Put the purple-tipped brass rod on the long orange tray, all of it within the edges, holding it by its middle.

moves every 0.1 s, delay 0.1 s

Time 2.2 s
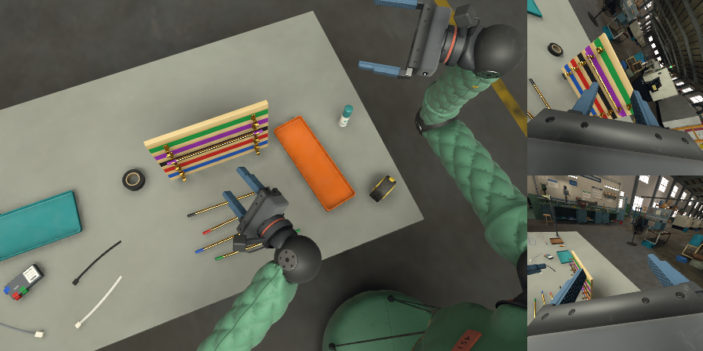C571 R545644368405512530523462589110e628755379 L481691312441523578548432556058e449736179

L521505527500486490500e502454551
R501498498 L520506526500484489493e506460552
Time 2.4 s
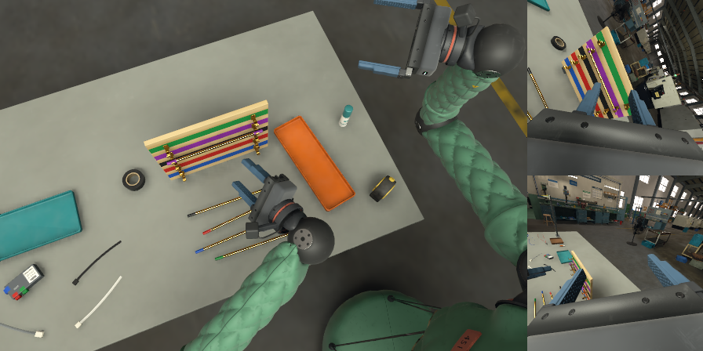C571 R545644368405512529523462589110e628755379 L486693319435528571535428560050e448725187

L515506522500484489500e510469548
L511506519500485489496e512475543
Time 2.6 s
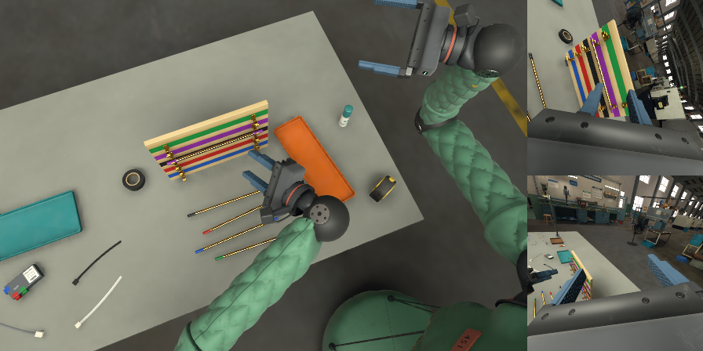C571 R545644369405512529523462590110e628755379 L490695325429533563522426564043e449716198

R500498497 L507507517501485489500e512481537
L503507514501484489500e511483531
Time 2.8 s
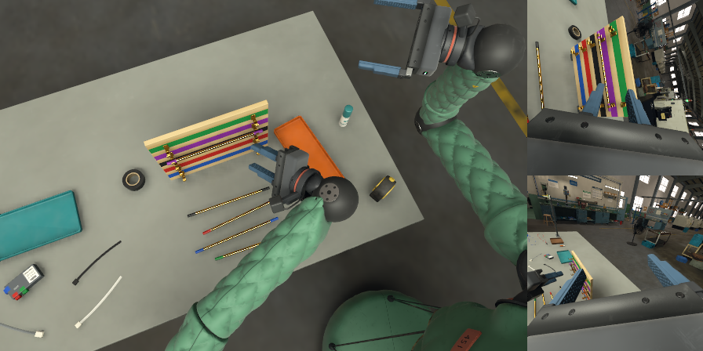C571 R545644368405512529523462589110e627755379 L492697329426538555509425565039e451710207

L499508511500485490500e511484527
L496508508500486491500e508486519
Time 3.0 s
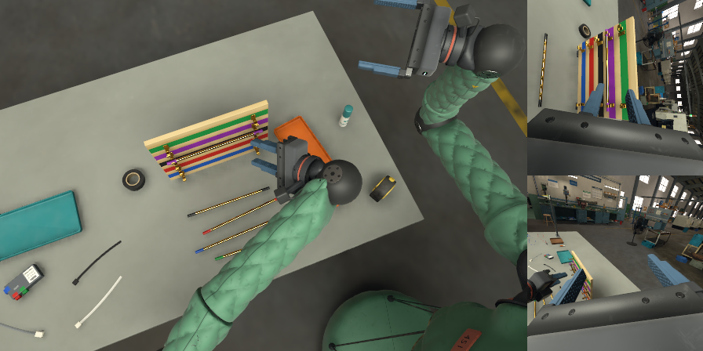C571 R545644368405512529523462589110e627755379 L492698331423543548498424565039e454705214

L493507504500488492500e505490512
L493504501501492494500e504494508
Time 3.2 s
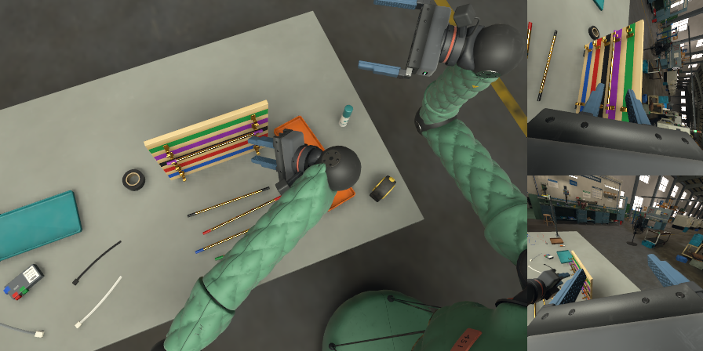C571 R545644368405512529523462590110e627755379 L491700334422548540486425564039e455702218

L495503499500495496500e502499504
L498498499
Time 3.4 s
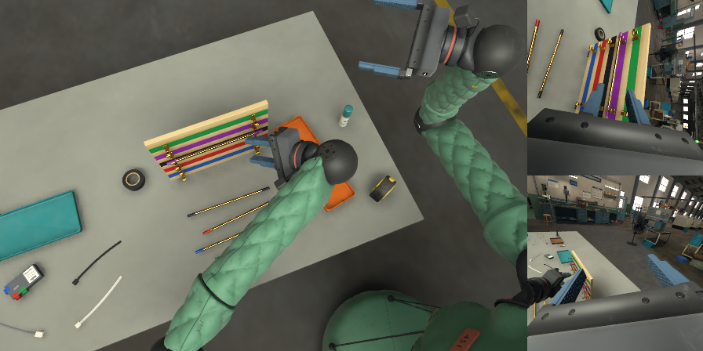C571 R545645368405512529523462589110e627755379 L489702334422551535479425563039e456700219

hold
hold
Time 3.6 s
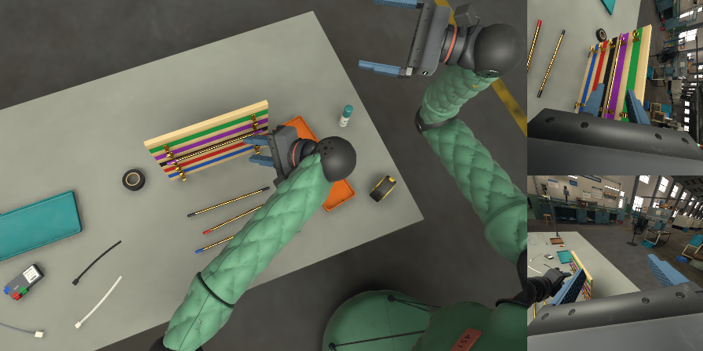C571 R545644368405512529523462589110e627754379 L489702335422553533476426563039e456699220

hold
hold
L500498498
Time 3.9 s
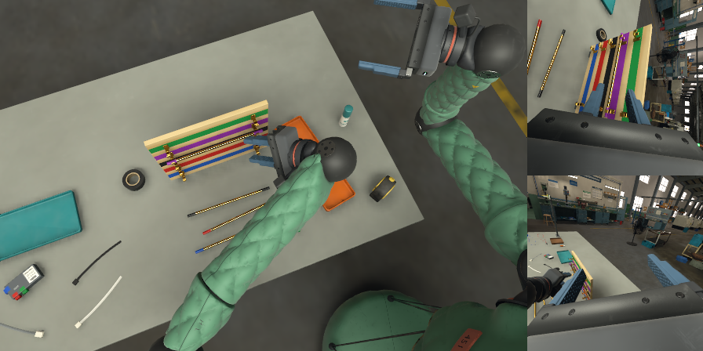C571 R545644368405512529523462589110e628755379 L489702335422553533476426563039e456699220

L500497497
hold
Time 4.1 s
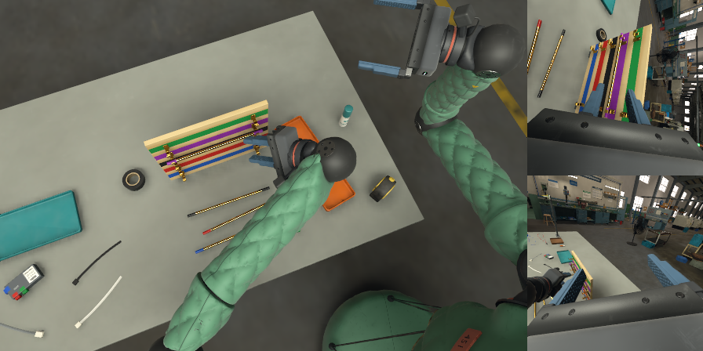C571 R545644368405512529523462589110e628755379 L489702334422553533476426563039e456699220

hold
L499499499500500500481
L493503501e497494495
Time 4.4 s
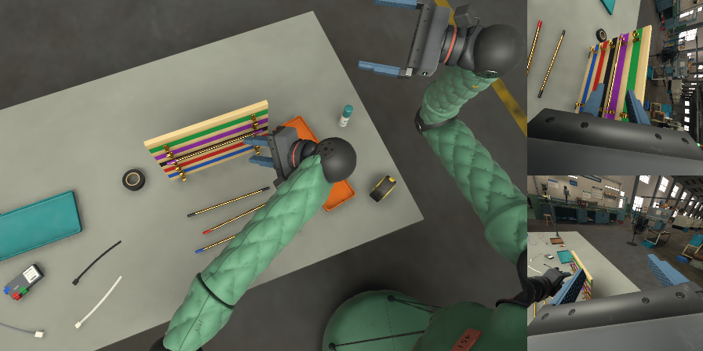C571 R545644368405512529523462589110e627755379 L489702334422553533477426563039e456699219

Re500506498 L484508503501500500500e495483491
L474514506e495476488
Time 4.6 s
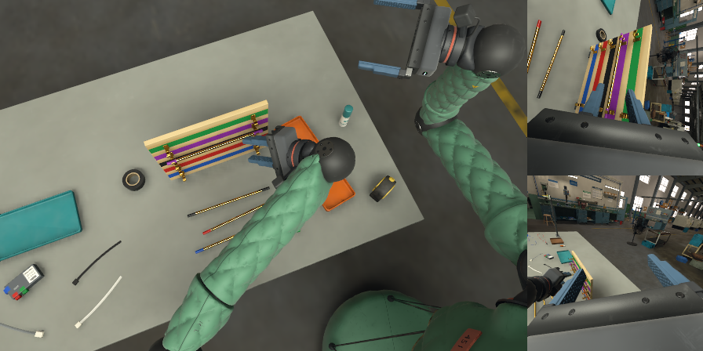C571 R545644368405512529523462590110e627755379 L488703335422553533477426563033e456697218

L467520509e495487488
L465521509e496504491
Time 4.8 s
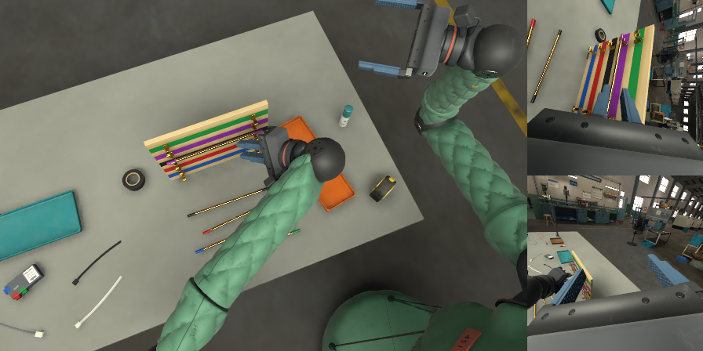C571 R545644368405512529523462589110e627755379 L482706336421552533477425562020e454692215

L466521509e497514494
L474515506e498511496
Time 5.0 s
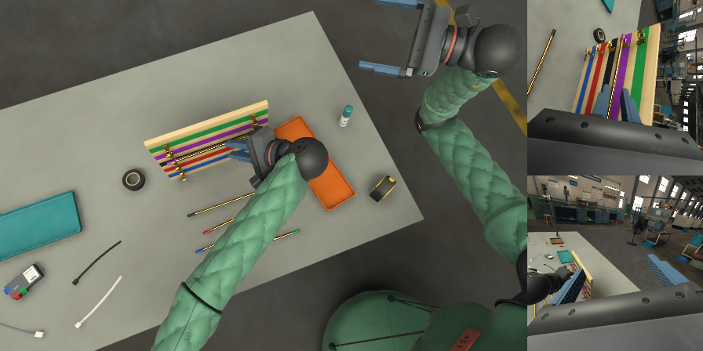C571 R545644368405512529523462589110e627755379 L475710339421552533476425562020e453691213

L481509503e499509498
L489503502
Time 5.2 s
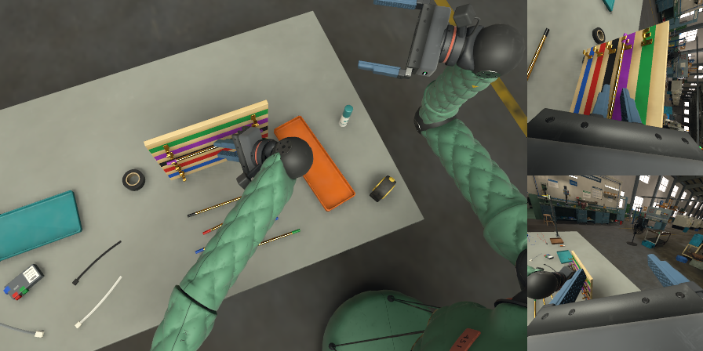C571 R545644368405512529523462590110e627755380 L468715341422553533476426562020e452693211

L494502500
L498500499
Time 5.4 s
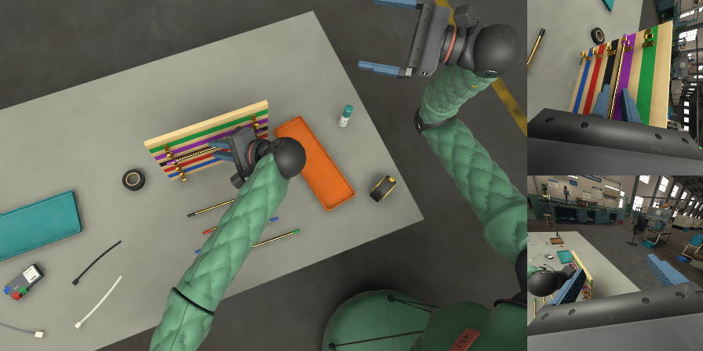C571 R545644368405512529523462590110e627754380 L466716341422553533476425562020e452694210

L500499499
hold
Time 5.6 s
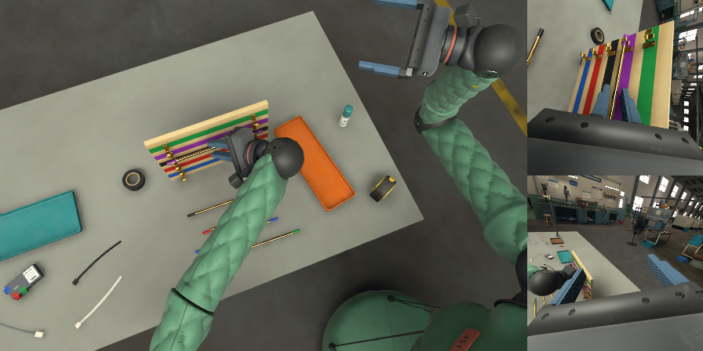C571 R545644368405512529523462589110e627755380 L465716341422552533477425562020e452695210

L501498499500500500480
hold
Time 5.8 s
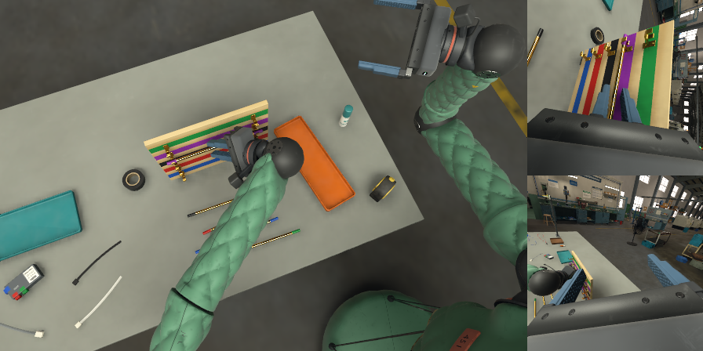C571 R545644368405512529523462589110e627755380 L465716341422552533477425562020e452695210

hold
hold
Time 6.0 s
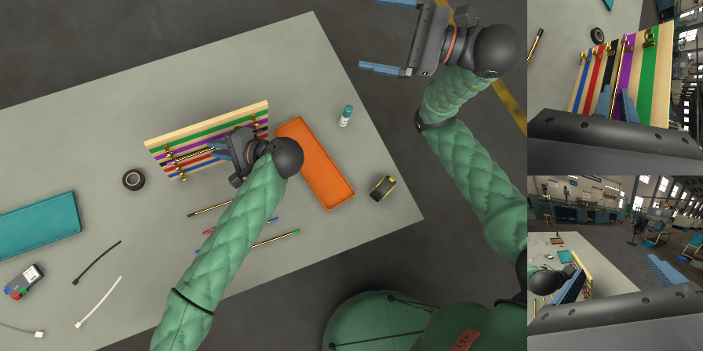C571 R545644368405512529523462589110e627755380 L465716342422553533476425562016e452695210

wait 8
L501493499
L501488498
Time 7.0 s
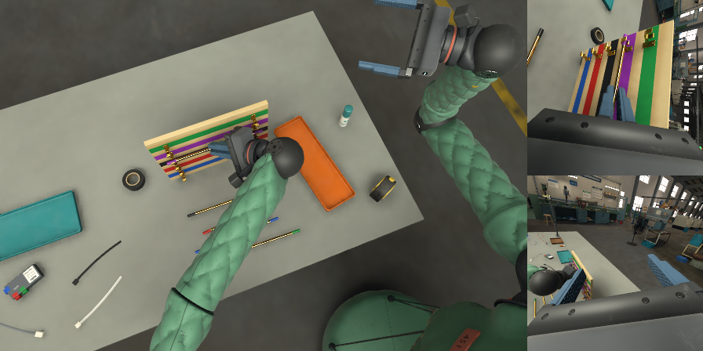C571 R545644368405512529523462589110e627755380 L465716342422553533476425562007e452695210

L502486497
L502487496
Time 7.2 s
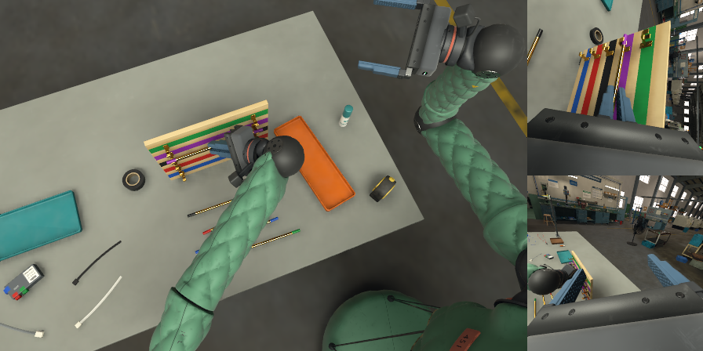C571 R545644368405512529523462590110e627755380 L465714342422553533476426562007e452694210

L502490493
L504493488
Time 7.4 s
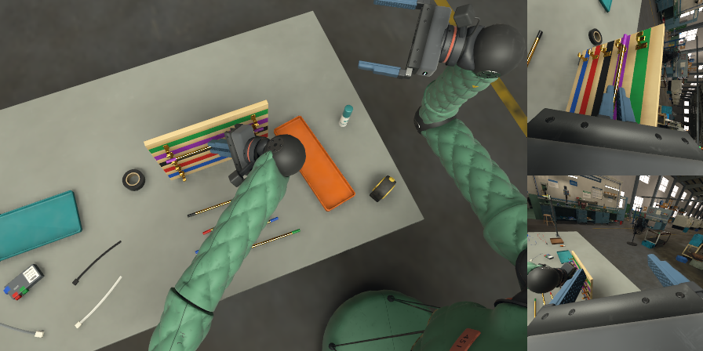C571 R545644368405512529523462589110e627755380 L466712341422553533476425562007e452693210

L507495481
L509495475
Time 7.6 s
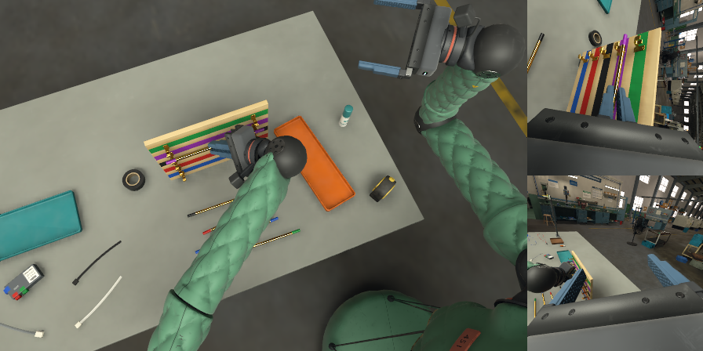C571 R545644368405512529523462589110e627755380 L466711339422553533477425562007e451692209

L508496475
L508497479e496500490
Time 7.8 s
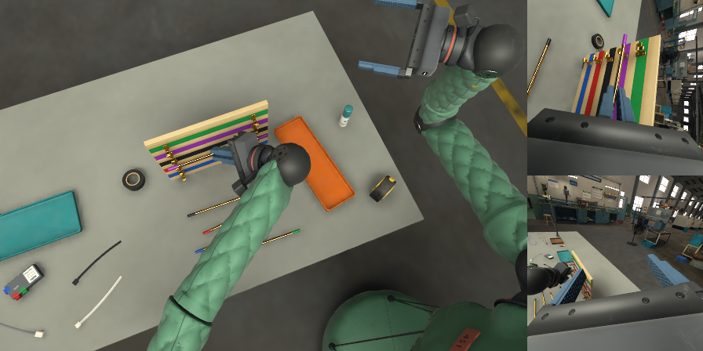C571 R545644368405512529523462590110e627755380 L468710335422552534477425562007e450692206

L505498487
hold
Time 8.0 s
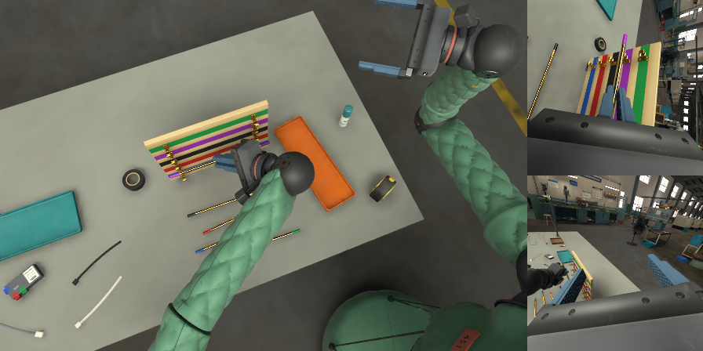C571 R545644368405512529523462589110e628755379 L470710330422552534477425562007e449692203

hold
hold
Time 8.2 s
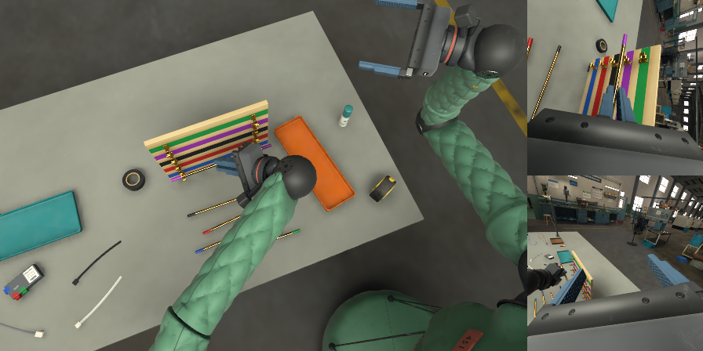C571 R545644368405512529523462589110e628755378 L470710328422553533477425562007e449691202

hold
hold
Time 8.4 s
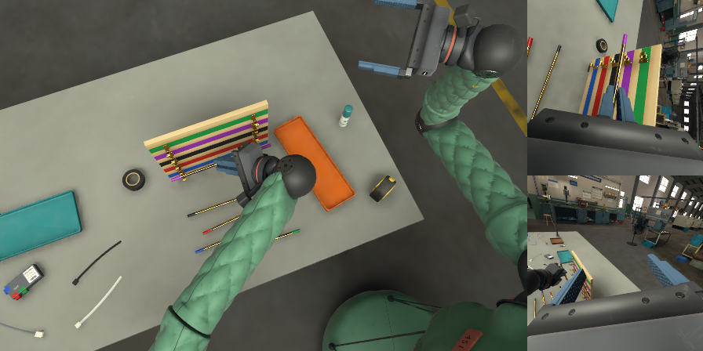C571 R545644368405512529523462590110e628755379 L470710329422553533476426562007e449691202

L507497491
L515498483
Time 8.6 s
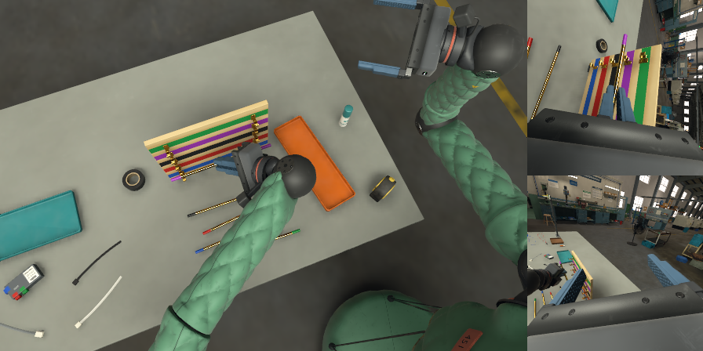C571 R545644368405512529523462589110e628755379 L470710329422553533476425562007e449691202

L526499474
L535501469e500503499
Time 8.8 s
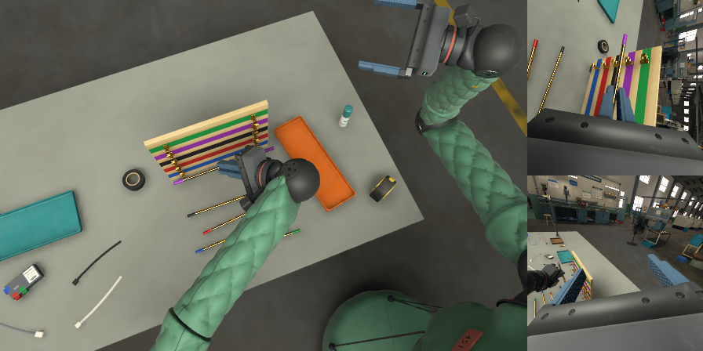C571 R545644368405512529523462590110e628755379 L473709325422552533477425562007e448692201

L545503471499500500500e503500508
L549505479497501499500e506486516
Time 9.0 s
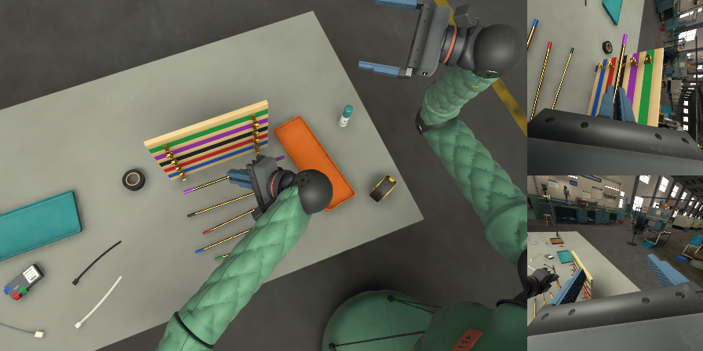C571 R545644368405512529523462589110e628755379 L478710321422552534477425562007e448692200

L547507490495505498500e506484517
L541508498494511498500e505493513
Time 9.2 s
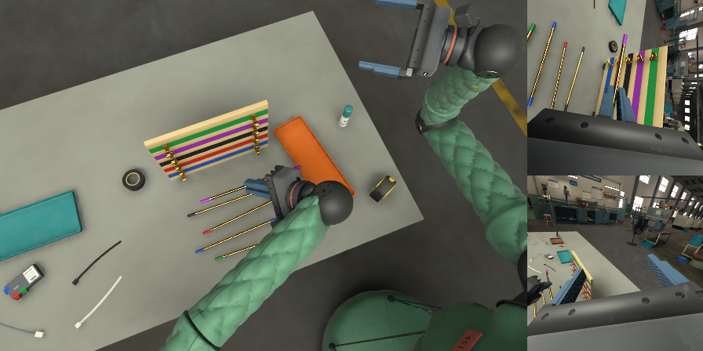C571 R545644368405512529523462589110e628755379 L490711315422553533477426564007e449689203

L533509503494515498500
L527508506494518498500
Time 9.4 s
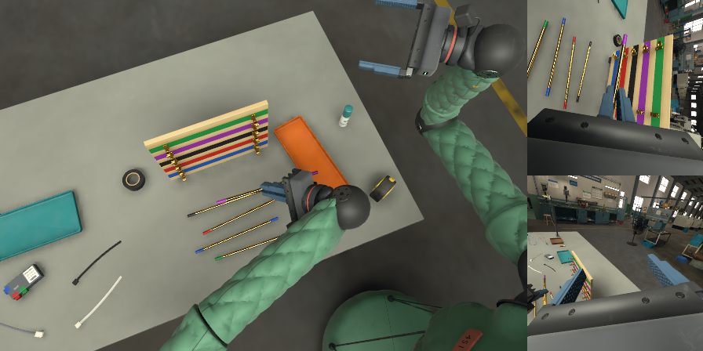C571 R546644368405512529523462590110e628755379 L499713314425556537481430568007e451687206

L523507508494519499500
L522507509494519499500
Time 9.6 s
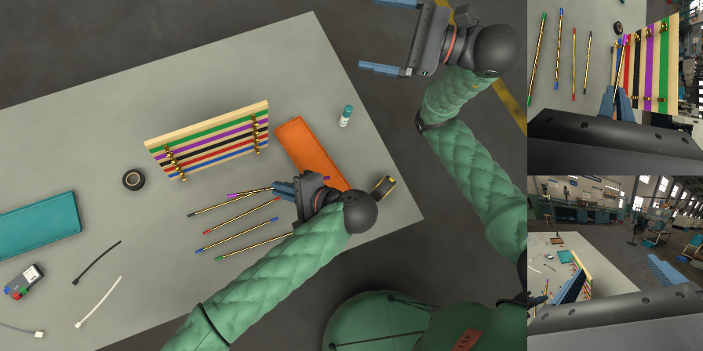C571 R545644368405512529523462590110e628755379 L505715316431558543489433573007e451687207

L520507511495519500500e498502497
L518508512495519500500e499503498
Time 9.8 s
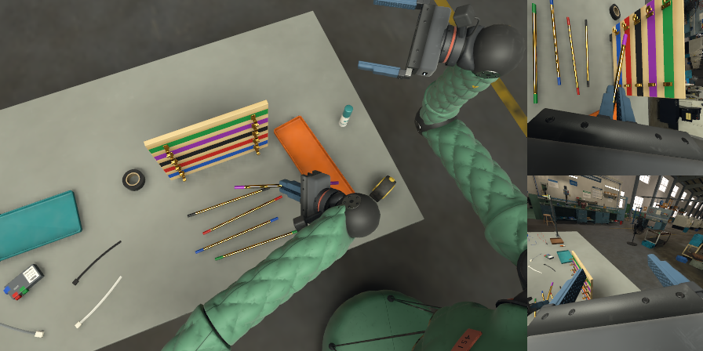C571 R545644368405512529523462589110e628755379 L508717317436560548497436577007e451687207

L517509512495519501500e499504498
L517510512495519501500e498505497
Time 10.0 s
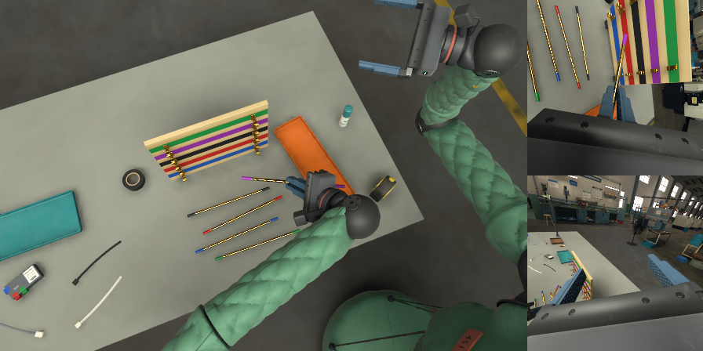C571 R545644368405512529523462589110e628755378 L513719320443562554508439579007e451687206

L516510513495519501500e498505497
L515509514495520501500e499504498
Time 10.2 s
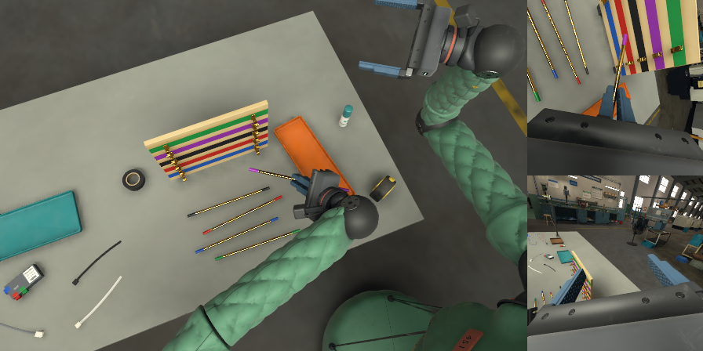C571 R545644368405512529523462589110e628755379 L516721323450564559519442579007e450688206

L514510514495519502500
L514511515495519503500
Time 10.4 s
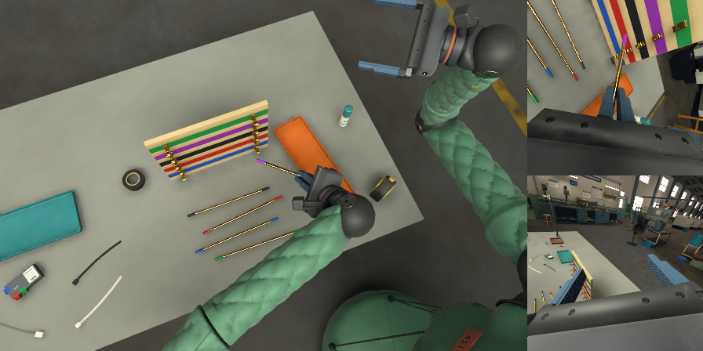C571 R545644368405512529523462590110e628755379 L520724327461567563534446577007e450688206

L514513516495519503500
L513513516495519504500e501514505
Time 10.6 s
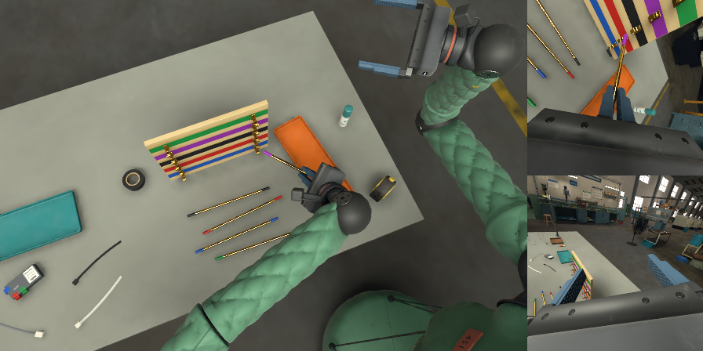C571 R545644368405512529523462589110e628755379 L522726329466568565542449575007e451688207

L512514517495518504500
L512517518495518504500
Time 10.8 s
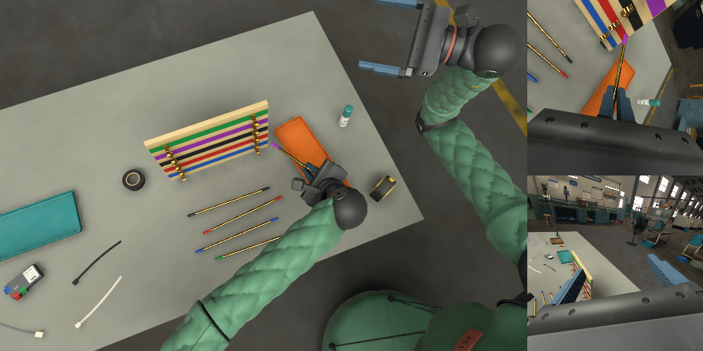C571 R545644368405512529523462589110e628755379 L525729333474570567554453570007e451690208

L511518519496518505500
L511522520495518507500
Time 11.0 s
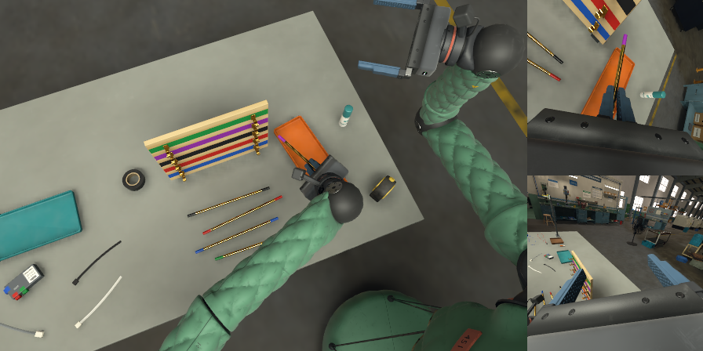C571 R545644368405512529523462590110e628755379 L528734338482572567567459562007e452691210

L508526522495513508500e510503523
L506530523495508509500e513502528
